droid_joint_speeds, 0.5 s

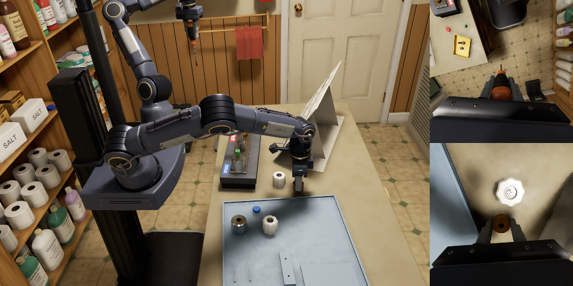R joints -1 66 16 63 -40 62 34, 607 -100 23, 0 0 -100, 6 100 0, 38. L joints -23 -28 -38 89 -37 105 45, 189 490 381, 0 -1 -100, -94 34 -1, 29. Torso joints 574. Base. Camera 489 -1052 867, -14 81 -57, 99 10 -10

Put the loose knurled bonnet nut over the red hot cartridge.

[-0.03, -0.10, 0.02, 0.00, 0.04, 0.10, -0.02, 1.00, 0.00, 0.00, 0.00, 0.00, 0.00, 0.00, 0.00, 1.00, 0.000, 0.000, 0.000, 0.000]
